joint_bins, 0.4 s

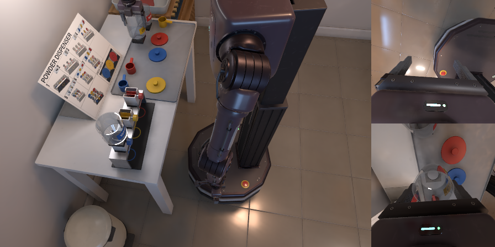R joints 95 65 -119 78 -66 7 26, 481 -469 912, 0 0 -100, -98 21 0, 92. L joints 16 25 -121 43 -2 -14 119, 116 273 472, 0 0 -100, 0 -100 0, 110. Torso joints 806. Base. Camera 198 645 1807, 4 -50 -87, -100 2 -6

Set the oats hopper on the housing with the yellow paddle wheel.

153 121 135 177 104 120 177 190 128 128 128 128 128 128 128 255 128 128 128 128
